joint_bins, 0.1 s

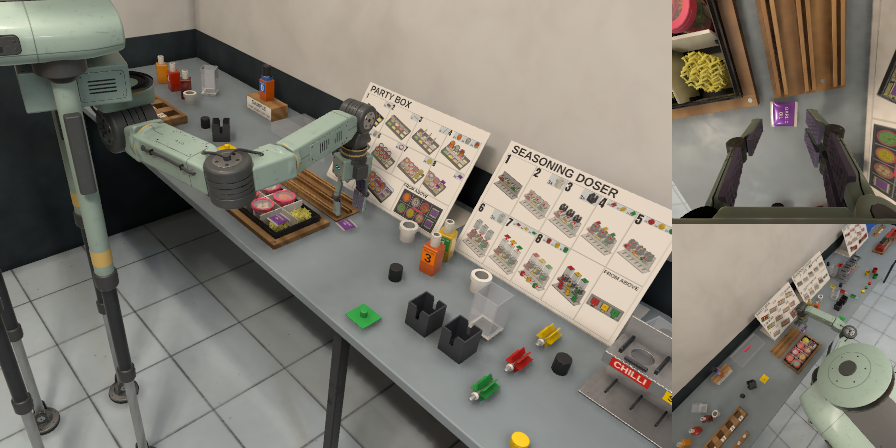R joints 76 91 -83 97 -88 97 -71, 692 -244 63, 0 0 -100, 100 4 0, 54. Torso joints 617. Base. Camera 18 -1269 819, 44 71 -55, 87 -49 7

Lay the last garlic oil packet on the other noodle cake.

129 126 125 129 125 125 128 115 128 128 128 128
